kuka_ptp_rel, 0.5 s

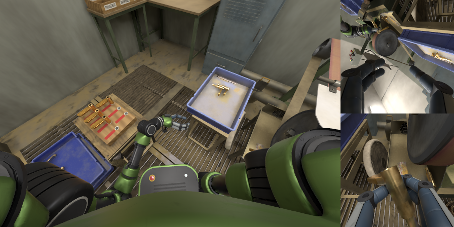R joints 100 -11 112 58 -110 22, 196 -591 541, 56 -54 -62, -61 -78 13, 0, tips 0 -3 141, 12 0 142, -12 0 141. L joints -25 -11 124 30 -53 -110, 410 -118 681, -2 -98 -21, 92 7 -39, 52, tips 0 35 146, 12 -34 146, -12 -34 147. Torso joints 292. Base. Head -4 58. Camera 100 -6 1284, 53 -4 -85, -7 -100 0

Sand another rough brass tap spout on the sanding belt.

R: PTP_REL {A1 -7.12, A2 -4.99, A3 11.65, A4 4.19, A5 -0.01, A6 -1.67}
L: PTP_REL {A1 4.19, A2 -0.05, A3 -1.68, A4 2.51, A5 -6.17, A6 12.25}
L: GRIP(51.8)
